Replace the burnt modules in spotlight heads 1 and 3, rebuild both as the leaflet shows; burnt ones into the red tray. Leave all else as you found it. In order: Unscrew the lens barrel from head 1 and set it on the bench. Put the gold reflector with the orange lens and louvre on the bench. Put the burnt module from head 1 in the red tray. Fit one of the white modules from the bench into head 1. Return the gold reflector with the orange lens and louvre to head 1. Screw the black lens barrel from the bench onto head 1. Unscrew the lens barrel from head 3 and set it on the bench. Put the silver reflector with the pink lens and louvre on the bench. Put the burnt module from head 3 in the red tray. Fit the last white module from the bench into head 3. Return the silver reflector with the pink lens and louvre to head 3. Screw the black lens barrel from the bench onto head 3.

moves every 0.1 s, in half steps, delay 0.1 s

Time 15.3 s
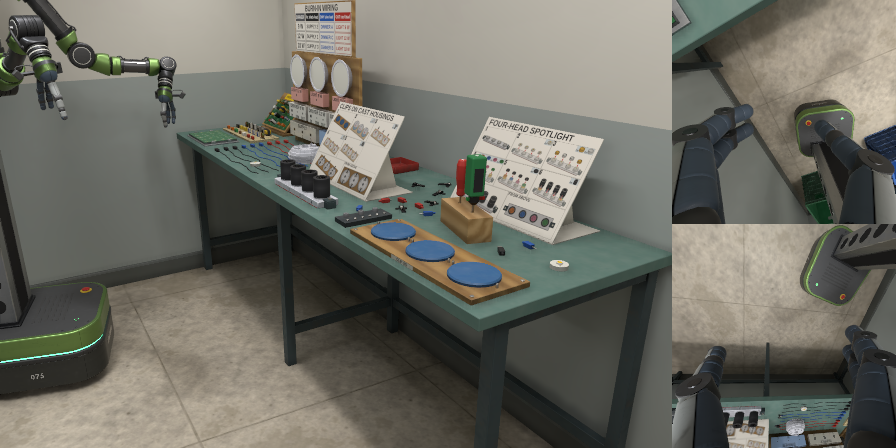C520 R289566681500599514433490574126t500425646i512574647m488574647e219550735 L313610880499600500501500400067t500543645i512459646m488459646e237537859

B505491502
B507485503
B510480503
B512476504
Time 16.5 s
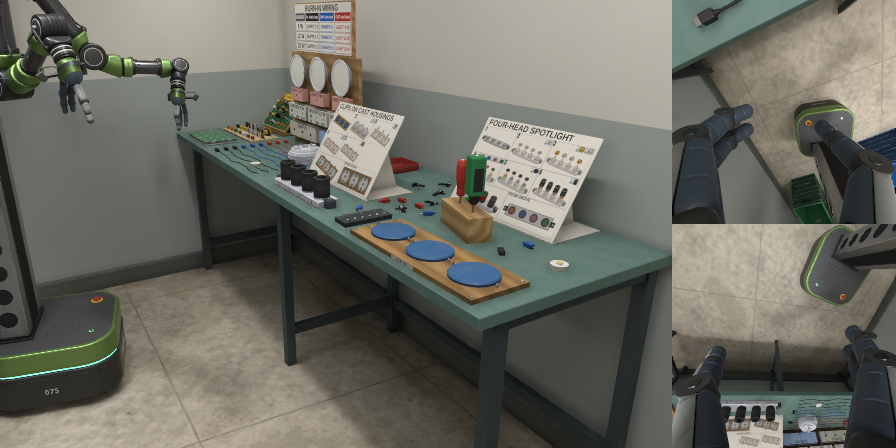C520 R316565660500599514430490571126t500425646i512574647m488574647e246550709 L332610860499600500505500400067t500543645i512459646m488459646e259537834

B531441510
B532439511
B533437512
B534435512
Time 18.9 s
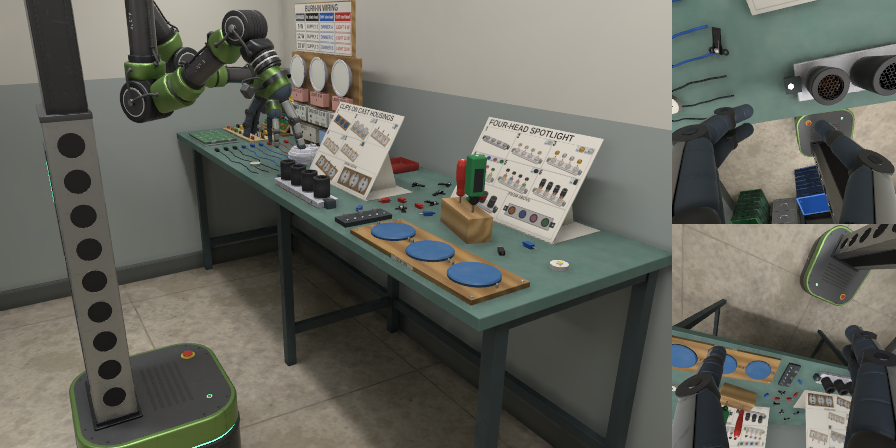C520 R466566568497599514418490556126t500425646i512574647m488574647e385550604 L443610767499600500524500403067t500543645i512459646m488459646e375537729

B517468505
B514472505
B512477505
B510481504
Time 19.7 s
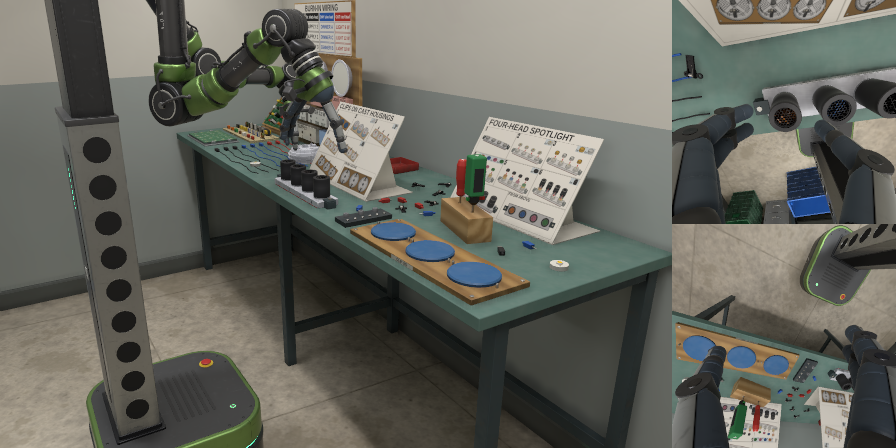C520 R487566558497599514417490554126t500425646i512574647m488574647e405550593 L458610757499600500526500404067t500543645i512459646m488459646e391537717

hold
L491504498502508500500
L488508493502516500500
L482514486504528499500
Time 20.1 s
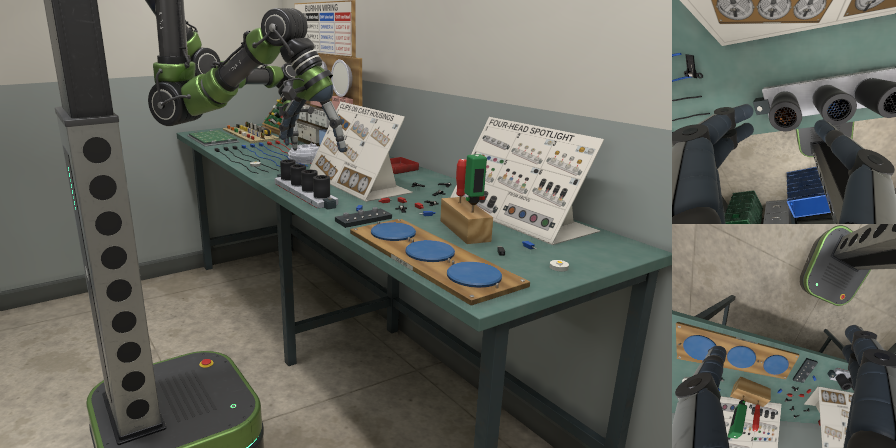C520 R486565558497599514416490554126t500425646i512574647m488574647e405550593 L458610757499600500526500404067t500543645i512459646m488459646e391537717

L477516483504534499500
L478516485504532499500
L481512488504526501500
hold
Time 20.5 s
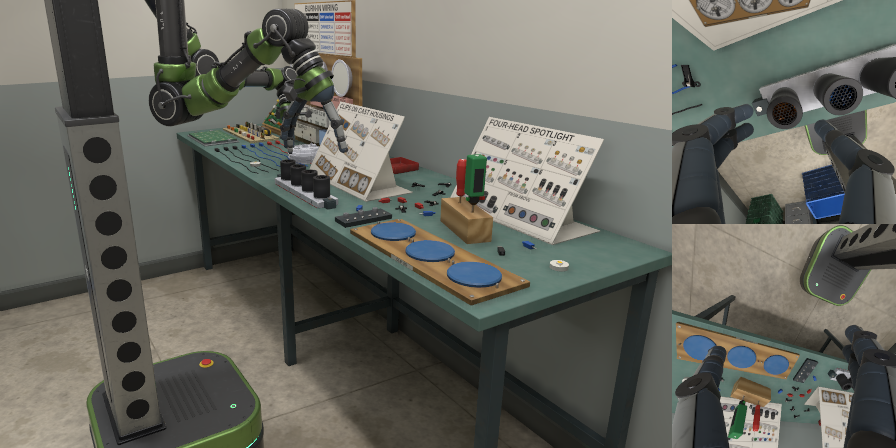C520 R487566558497599514416490554126t500425646i512574647m488574647e405550593 L455613755500600502510502400067t500543645i512459646m488459646e390539715

L493502496
hold
hold
hold
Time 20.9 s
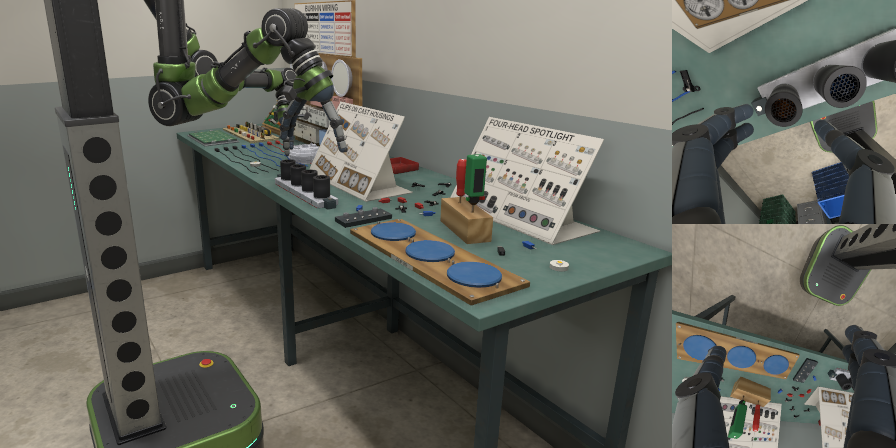C520 R487565558497599514416490554126t500425646i512574647m488574647e405550593 L454614754500600503503503400067t500543645i512459646m488459646e390539715

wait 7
L498498499
hold
hold
L496514501500502498500
L496530501
L496550501
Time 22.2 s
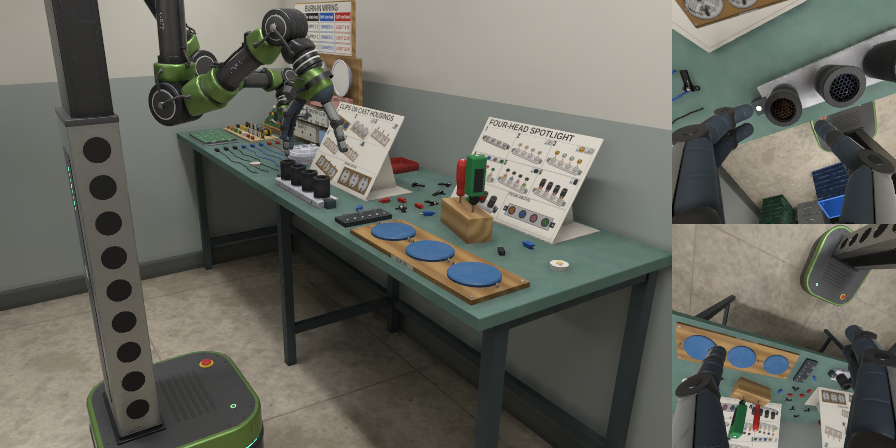C520 R487565558497599514416490554126t500425646i512574647m488574647e405550593 L454614754500600503503503400067t500543645i512459646m488459646e390539714

L496558501
L496556501
L496544501
L498526499
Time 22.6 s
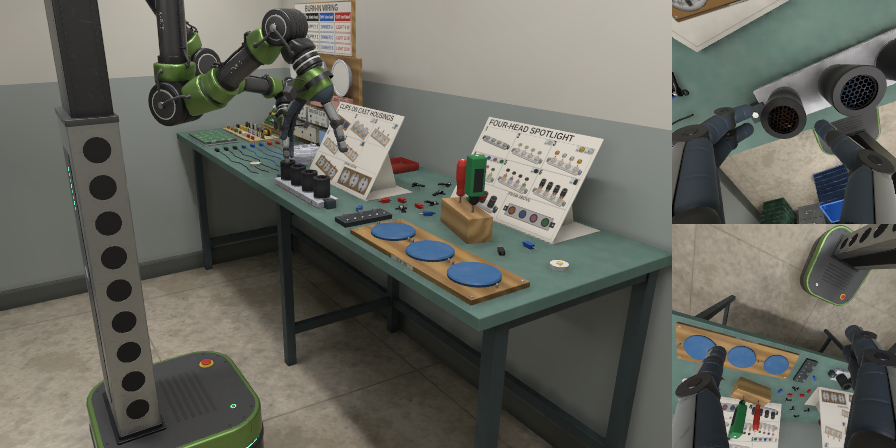C520 R487565558497599514416490554126t500425646i512574647m488574647e405550593 L453623755500600503502503400067t500543645i512459646m488459646e392537717

hold
hold
hold
Lt500496500i500504500m500504500
Lt500488500i500512500m500512500
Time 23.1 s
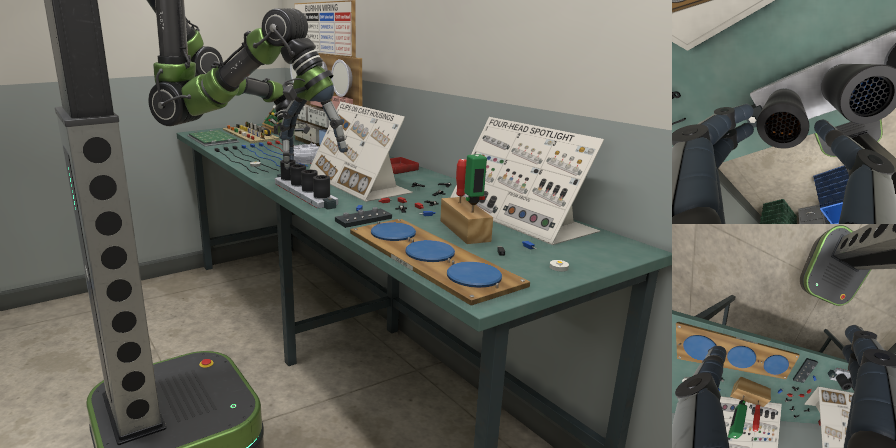C520 R487565558497599514416490554126t500425646i512574647m488574647e405550593 L453626755500600503502503400067t500543645i512459646m488459646e393537718

Lt500488500i500512500m500512500
Lt500488500i500511500m500511500
Lt500495499i500504500m500504500
Lt500486496i500510498m500510498
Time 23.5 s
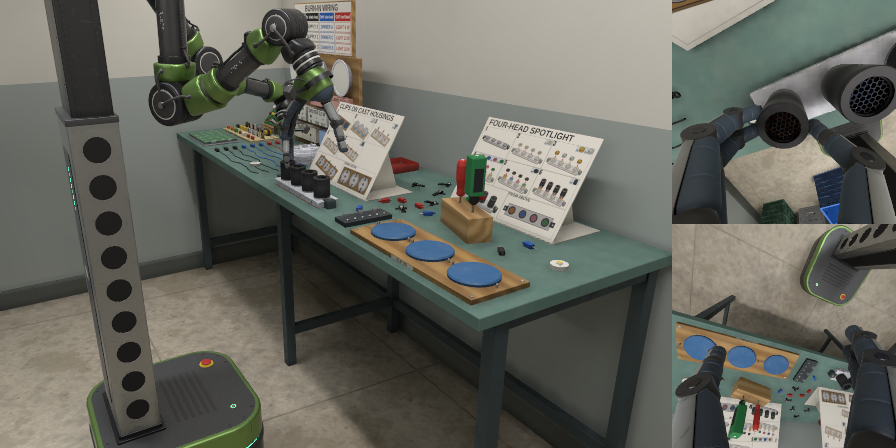C520 R487565558497599514416490554126t500425646i512574647m488574647e405550593 L453626755500600503503503400049t500534646i512467646m488467646e393537718

Lt500477492i500517495m500517495
Li500518495m500518495
Lt500476493i500520495m500520495
L498498500500494500500
L498498500500486500500
L498498500500474500500
L498498500500460500500
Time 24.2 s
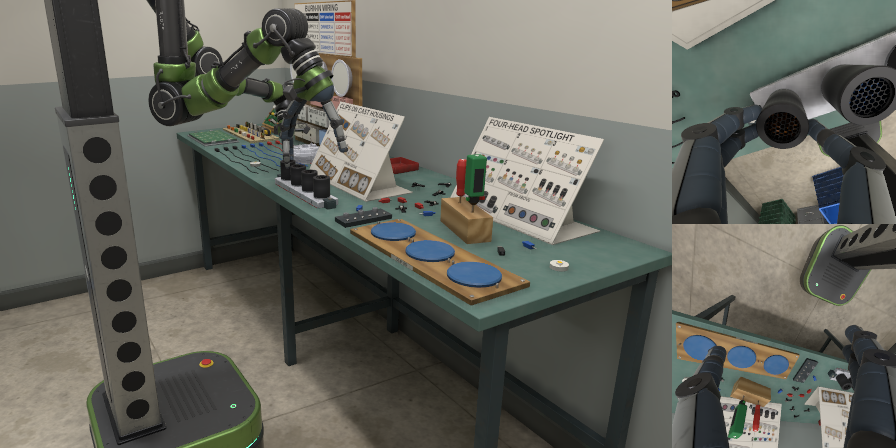C520 R487565558497599514416490554126t500425646i512574647m488574647e405550593 L453626755500600503505503400046t500532645i512468646m488468646e392537717

L498498500500446500500
L498498500500434500500
L498498500500430500500
L498498500500432498500
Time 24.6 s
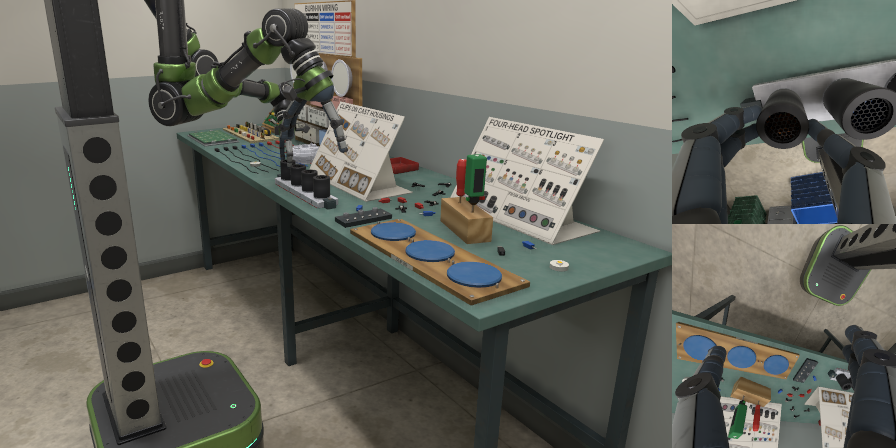C520 R487565558497599514416490554126t500425646i512574647m488574647e405550593 L453626755499600503529504404046t500532645i512468646m488468646e389539715

L498498499500450498500
hold
hold
L498498499500496500500
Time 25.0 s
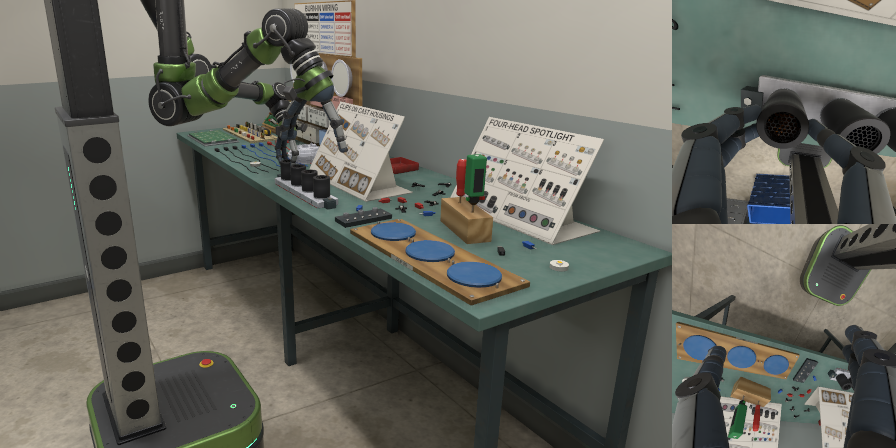C520 R487565558497599514416490554126t500425646i512574647m488574647e405550593 L453626755498600503556503418046t500532645i512468646m488469646e384542712

hold
hold
hold
L498496499504500501500t500488497i500510498m500510498
L498492500507500504500t500501500i500501500m500501500
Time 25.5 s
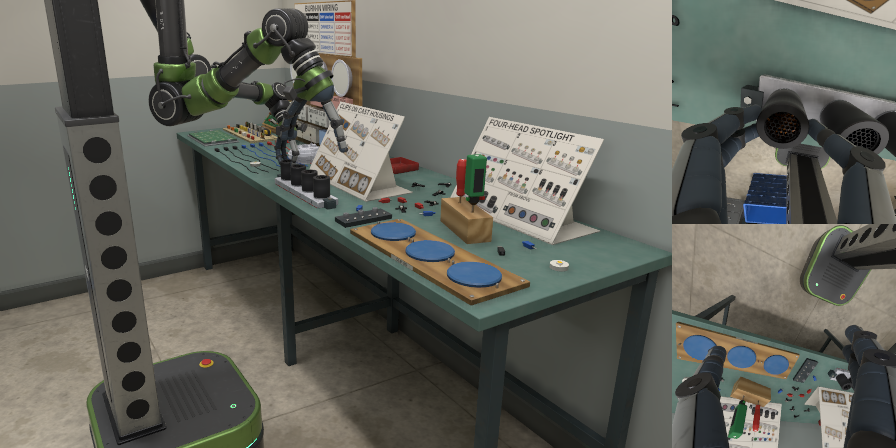C520 R487565558497599514416490554126t500425646i512574647m488574647e405550593 L453626755498600503558503419046t500532645i512468646m488469646e384542711

L500486502515500511500t500501500i500499500m500499500
L503480505522500515500t500502500i500497500m500497500
L508480517525500517500t500502500i500496500m500496500
L511482530525504517500t500503500i500495500m500495500
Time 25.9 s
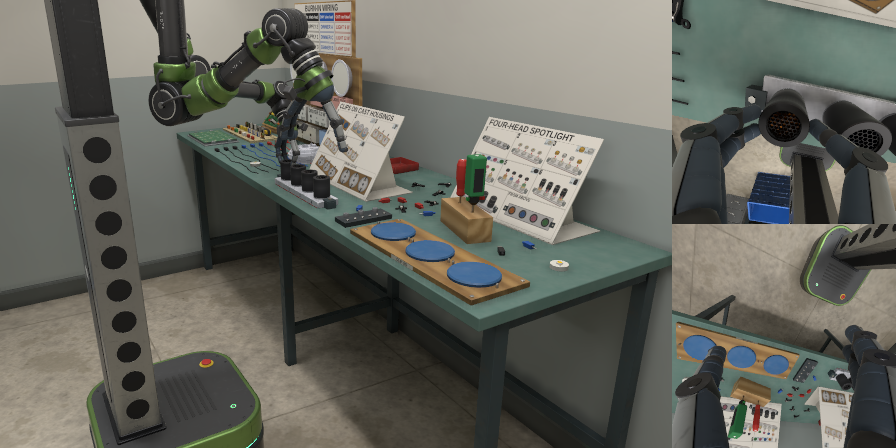C520 R487565558497599514416490554126t500425646i512574647m488574647e405550593 L453625755494599509557511419051t500536645i512467647m488467647e384542710

L513488554517520510500t500502500
L511494571510540506500t500501500
L494498578502554501500t500498500
L470500573500562502500t500495500
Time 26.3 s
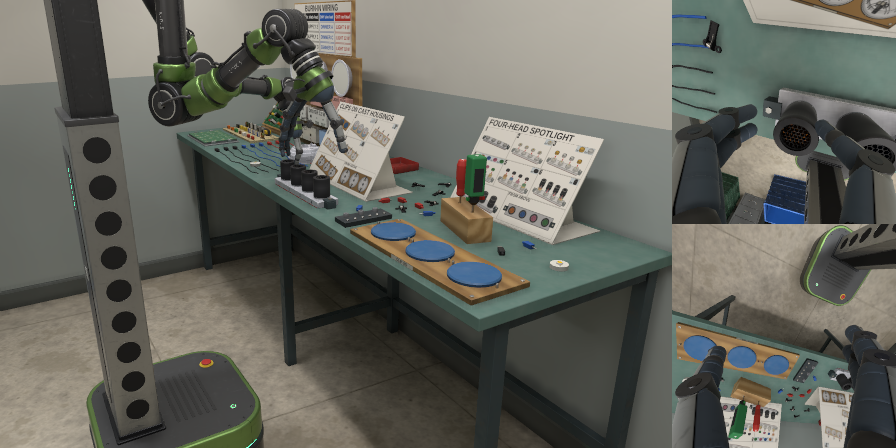C520 R487566558497599514416490554126t500425646i512574647m488574647e405550593 L456623760488597520552523418063t500543645i512463646m488463647e389540713

L445500544500564502500t500492500
L428500509499568502500t500492500
L434500465499568502500
L458500438498568500500t500503501
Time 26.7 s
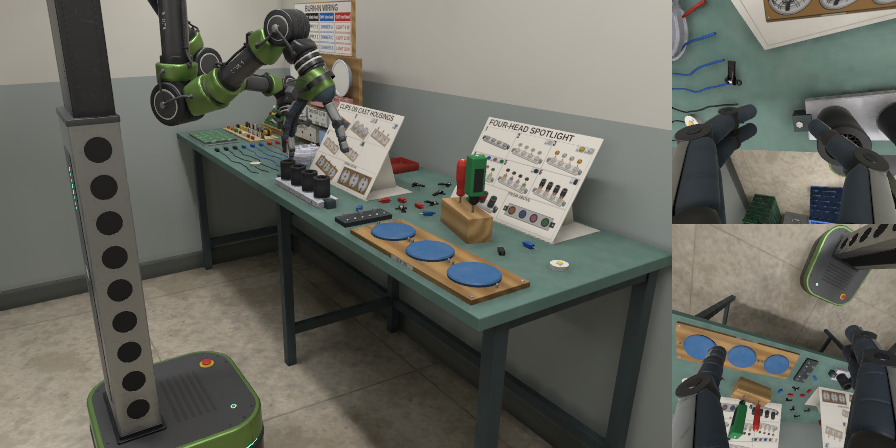C520 R487566559497599513416490554126t500425646i512574647m488574647e405550593 L454622772495597524524525406056t500536645i512462646m488462646e390538717

L493502421500568502500t500505501
L528502419499568502500t500508501
L561502430498566500500t500511501
L586502448500564498500t500511501
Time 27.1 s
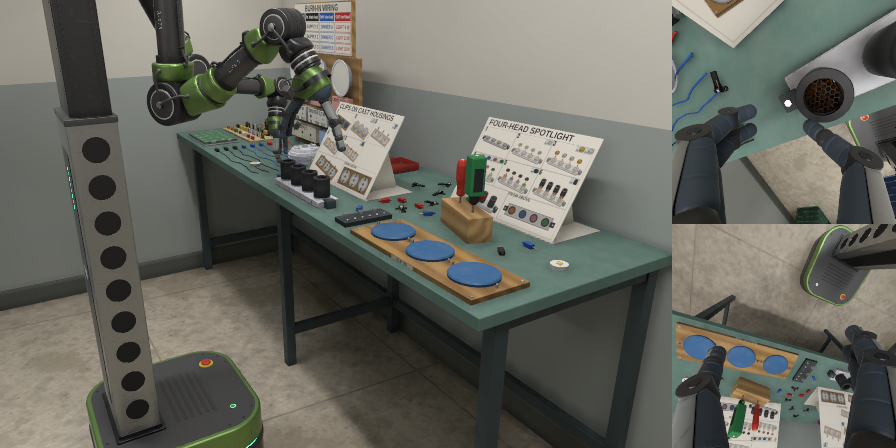C520 R486565559497599514416490554126t500425646i512574647m488574647e405550593 L446622762504597524483525404052t500532645i512462646m488462646e385542711

L596504479500564498500t500505501
L592500506500564498500
L572498534500564498500t500497500
L550496554500566498500t500494500
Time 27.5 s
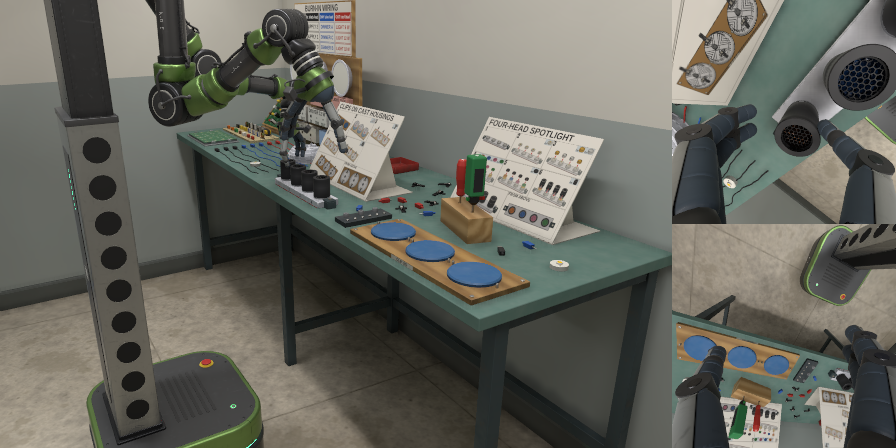C520 R487566558497599514417490554126t500425646i512574647m488574647e405550592 L459623756511597521454524414067t500546646i512462646m488462646e395537713

L511496561500566500500t500492499
L473496560500566502500t500492499
L439498535500568502500t500496499
L424502502500568500500
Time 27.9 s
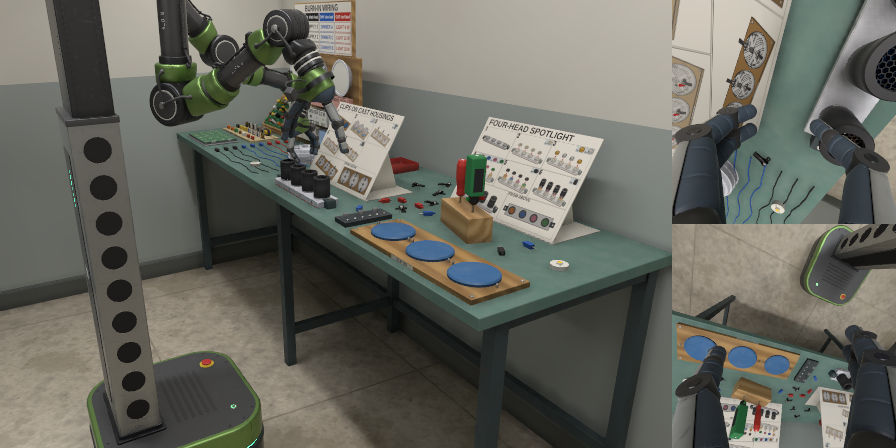C520 R487566558497599514417490554126t500425646i512574647m488574647e405550593 L468622765519597515425525438056t500536645i512462646m488462646e405528721

L427502462500568500500t500504501
L438502433499566502500t500507501
L465502408499566502500t500510501
L493504395498566500500t500510501
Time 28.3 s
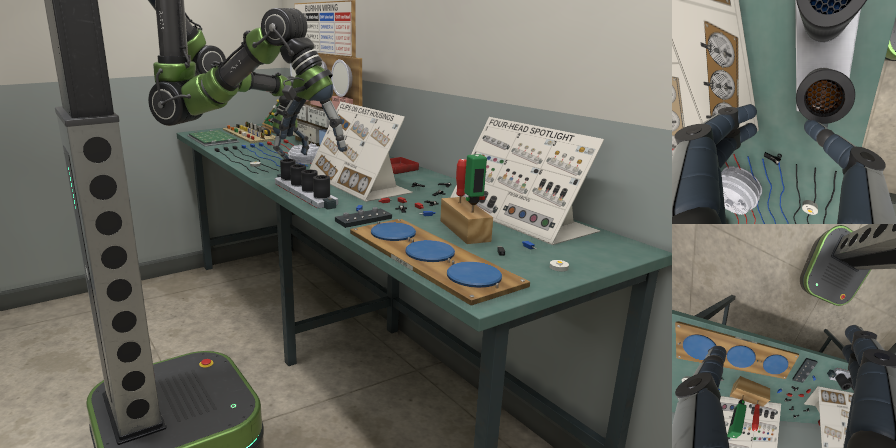C520 R486565559497599513416490554126t500425646i512574647m488574647e405550593 L457621765524597508408525469053t500532645i512462646m488462646e394537715

L527504401498564500500t500505501
L551500422500564500500t500500501
L566500451500564500500t500497500
L573500480500566498500t500493500
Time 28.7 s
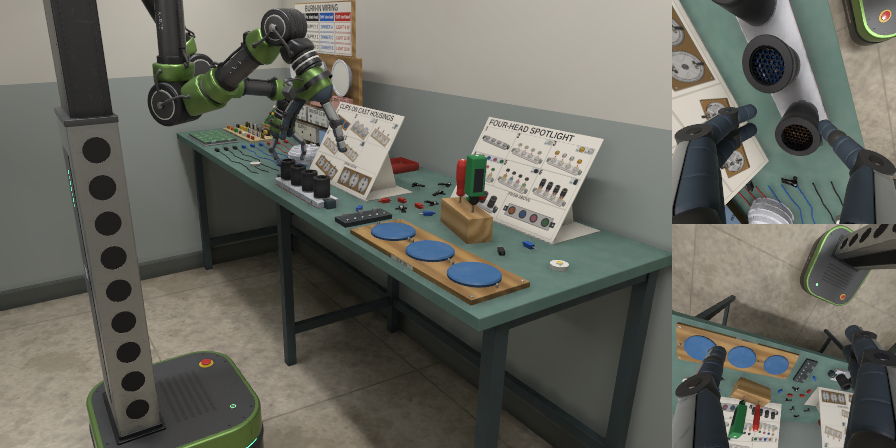C520 R486565558497599514416490554126t500425646i512574647m488574647e405550593 L458622749523597499403523504067t500547646i512462646m488462646e391541706

L562498518500566498500t500491500
L545496551501568496500t500490500
L504498567500568498500t500497500
L465502560500568500500t500501500
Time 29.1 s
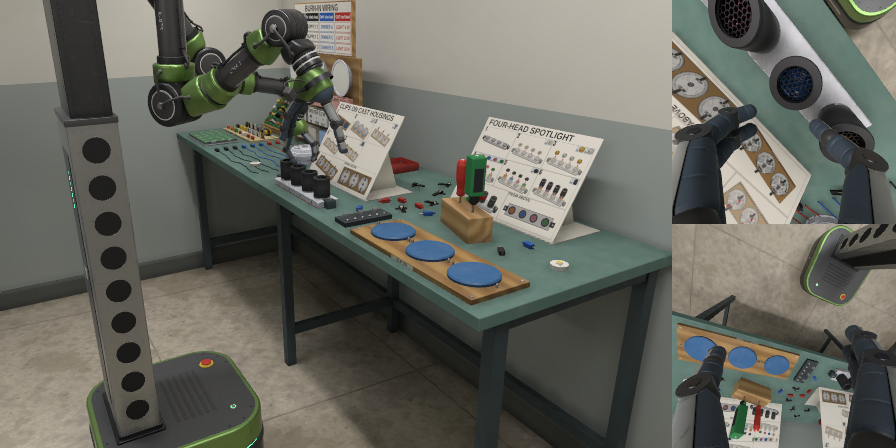C520 R487566557497599514417490554126t500425646i512574647m488574647e405550592 L468621746522597492408524532057t500537646i512462646m488462646e400536708

L433502539503568503500t500504500
L414504517506564507500t500507500
L413510498512546514500t500509500
L421518486517524520500t500510501
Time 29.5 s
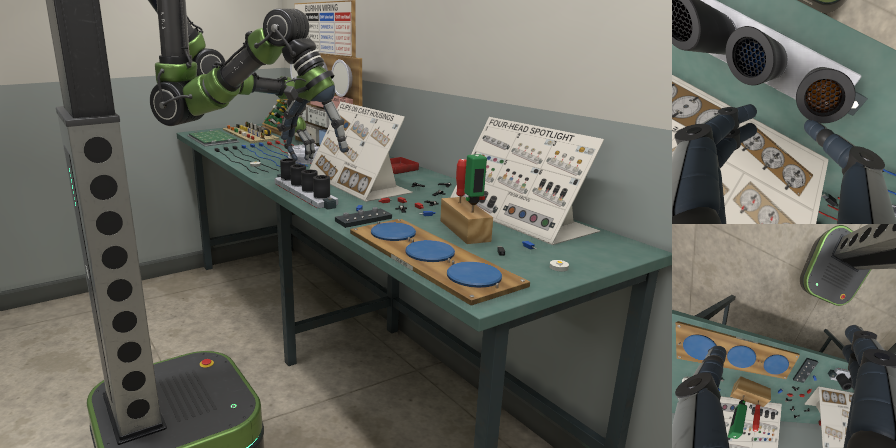C520 R487565559497599513416490554126t500425646i512574647m488574647e405550593 L464621756517597485429523567053t500532645i512462646m488462646e395538709

L449524484520508522500t500505501
L477518491521502520500
L493514496t500498500
Lt500497500
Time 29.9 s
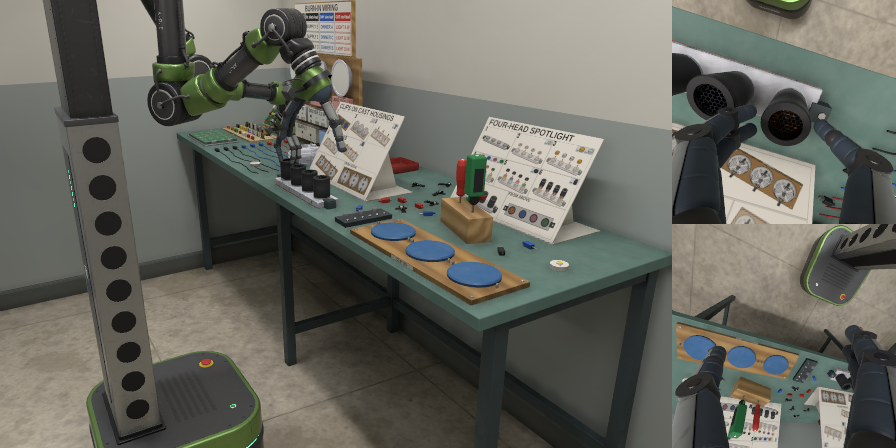C520 R486565558497599514416490554126t500425646i512574647m488574647e405550593 L453624755505600494435508576063t500543646i512462646m488462646e390542704

hold
Lt500498500
hold
hold
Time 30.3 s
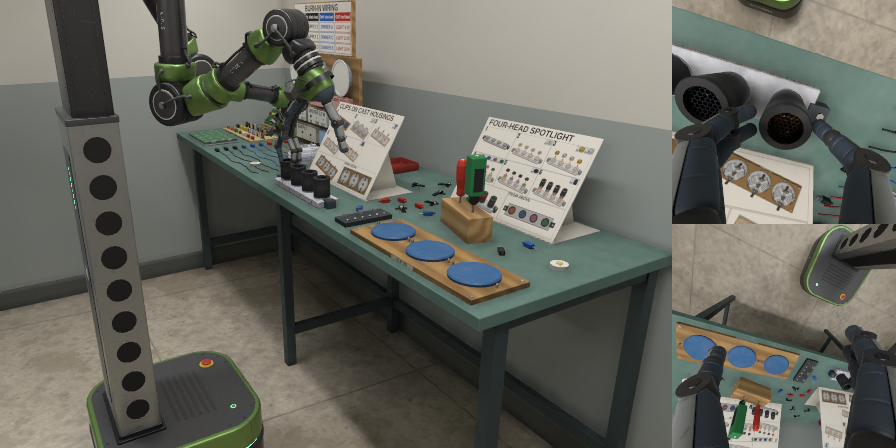C520 R487566558497599514416490554126t500425646i512574647m488574647e405550593 L453625755502600497435504576060t500540646i512462646m488462646e391541704

hold
L500500500500494500500t500496500i500504500m500504500
L500498500500486500500t500492500i500507500m500507500
L498498500500466500500t500495499i500504500m500504500
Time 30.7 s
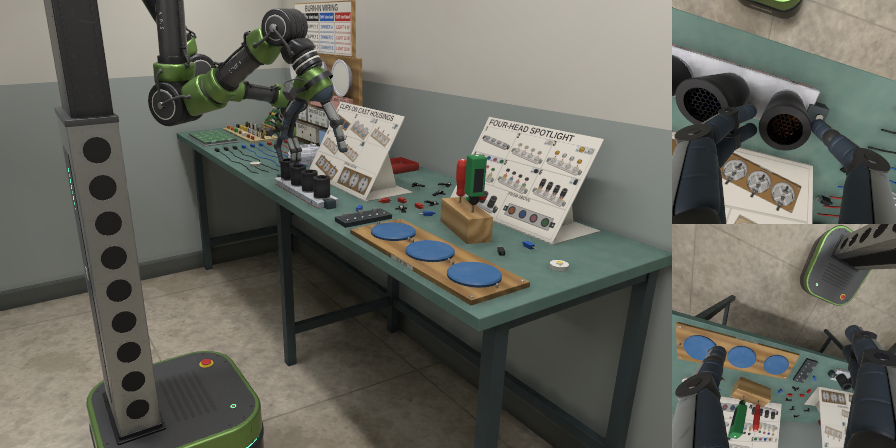C520 R487565558497599514416490554126t500425646i512574647m488574647e405550593 L453625754502600497435504576058t500538646i512463646m488463647e391541704

L498498500500444500500t500491498i500506499m500506499
L498498499500414500500t500486496i500509498m500509498
L500498498500388500500t500486497
L500498498500372500500t500484497i500511498m500512498
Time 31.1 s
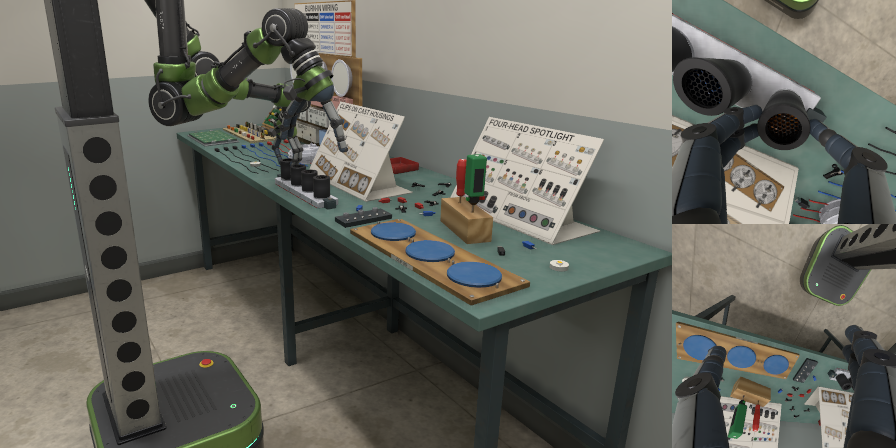C520 R487565558497599514416490554126t500425646i512574647m488574647e405550593 L453625755503600497421504562049t500534645i512468646m488468646e395539707

L500496498500364502500
L500496498499362502500
L498496499498360500500
L498496499498360500500
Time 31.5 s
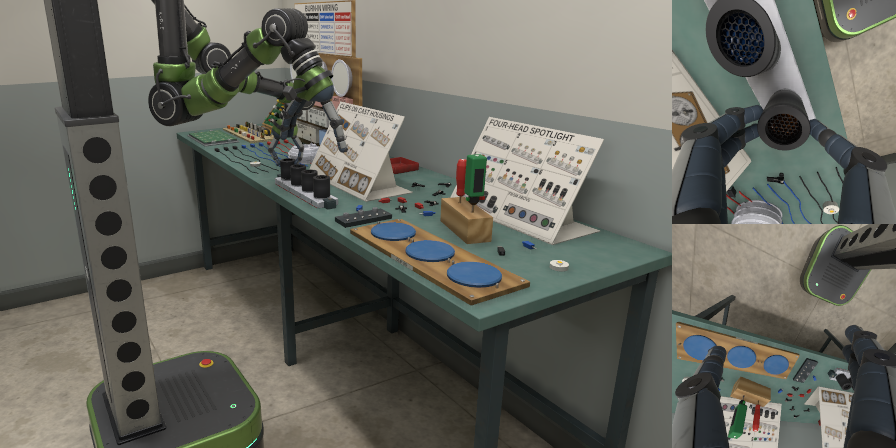C520 R487565558497599514416490554126t500425646i512574647m488574647e405550593 L453625755504600501401504489047t500534645i512470646m488469646e402533714

L498496499498360500500
L498496499498360500500
L498498499498360499500
L498498499498360499500
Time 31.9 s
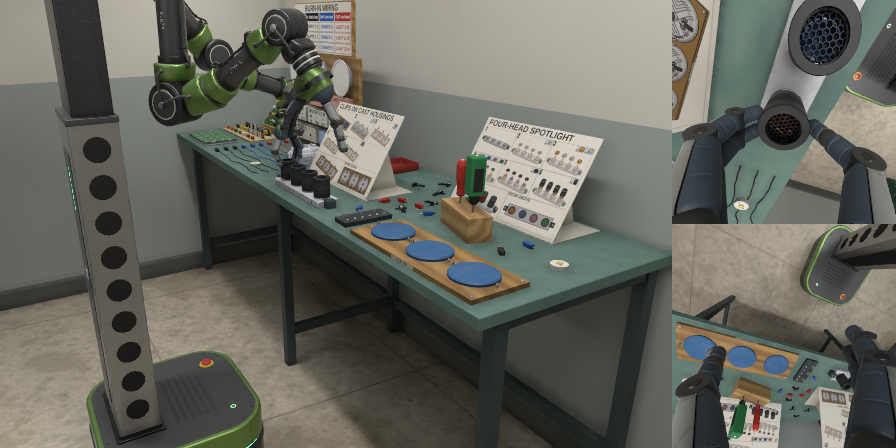C520 R487565558497599514416490554126t500425646i512574647m488574647e405550593 L453625755502600503437504423047t500533645i512469646m488468646e401532719

L498498499498362499500
L498496499498362500500
L496498499500362500500
L498498499500362500500
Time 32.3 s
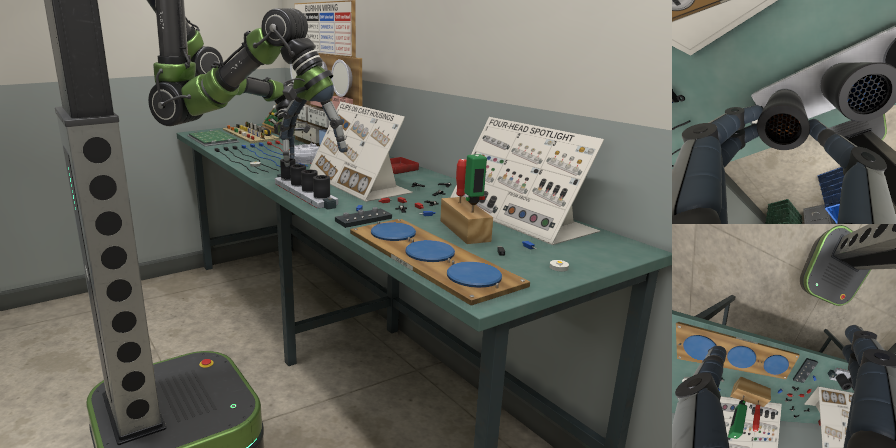C520 R487565558497599514416490554126t500425646i512574647m488574647e405550593 L454625755500600504499504400047t500533645i512469646m488468646e392537717

L498498499500362498500
L498498499500362498500
L498498499501360498500
L498498499501360498500
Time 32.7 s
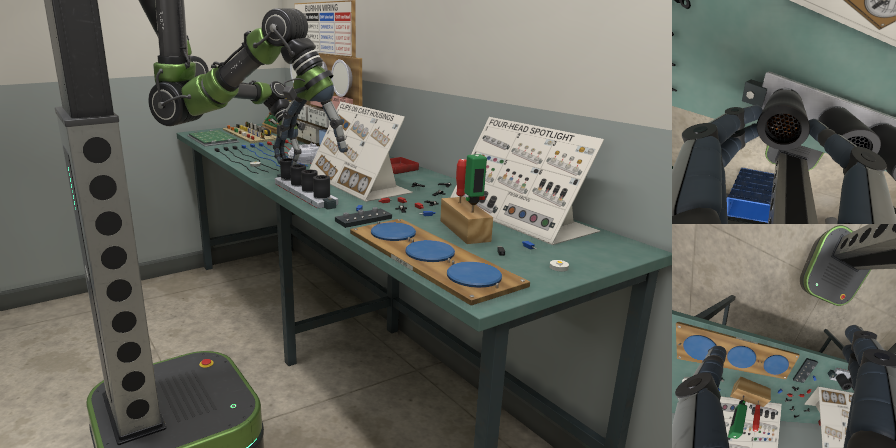C520 R487565558497599514416490554126t500425646i512574647m488574647e405550593 L453625755497600502575504434047t500533645i512469646m488468646e381544709

L497498497501362498500
L498498499501368498500
L498498499502374500500
L500496500502404500500
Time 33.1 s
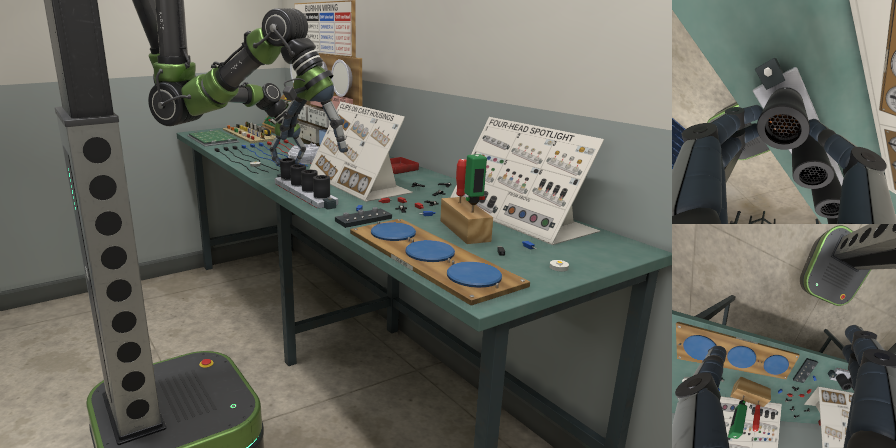C520 R487565558497599514416490554126t500425646i512574647m488574647e405550593 L453625755496600499600504505047t500533645i512469646m488468646e374547700

L500494498504442499500
L498492500
hold
hold
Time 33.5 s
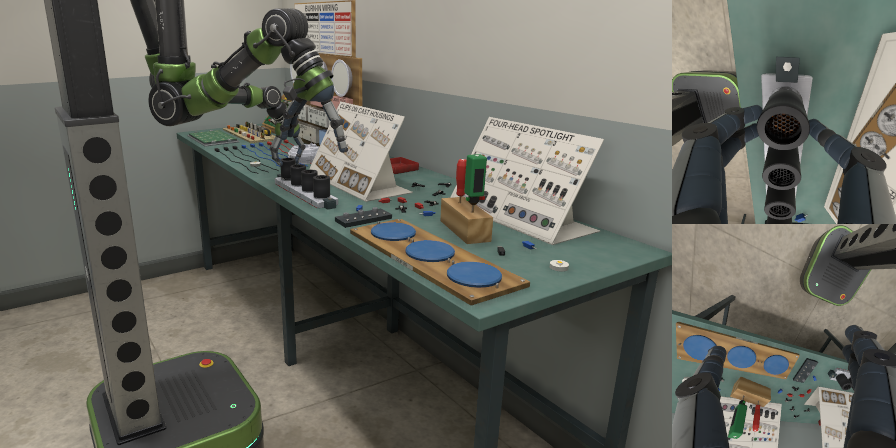C520 R487565558497599514416490554126t500425646i512574647m488574647e405550593 L453624755497600498589503546047t500533645i512469646m488468647e372548697

hold
L498476499
L498452499
L498426499
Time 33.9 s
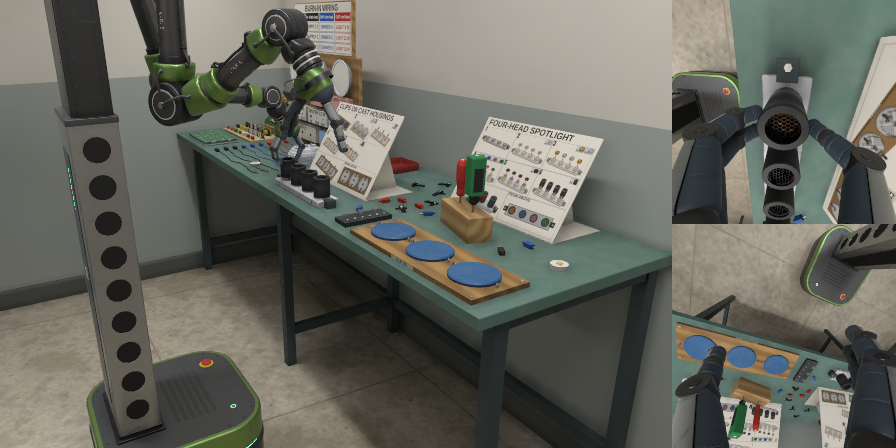C520 R487565558497599514416490554126t500425646i512574647m488574647e405550593 L453624755497600499589503546047t500533645i512469646m488468647e372548697

L498414500
L500404508500502500500
L505408519498506500500
L517444552498518500500
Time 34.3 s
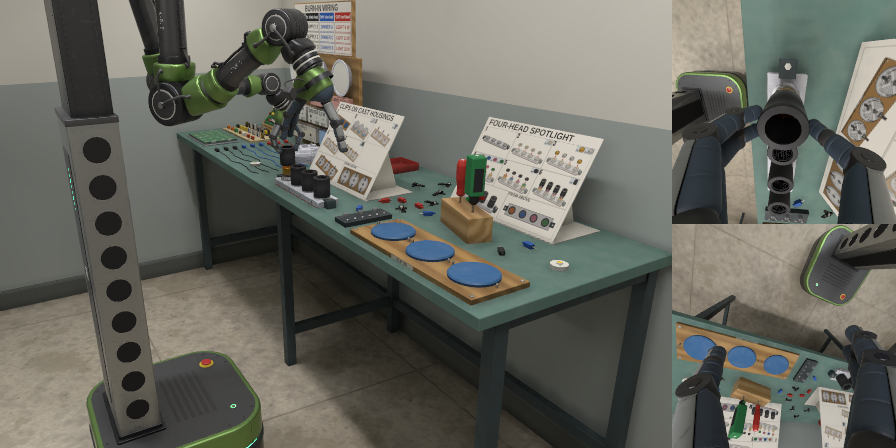C520 R487565558497599514416490554126t500425646i512574647m488574647e405550593 L453613755497600499589503546047t500533645i512469646m488468647e370548696

L530490583498528500500
L538534606500538502500
L539560610500540500500
L529580584502536500500
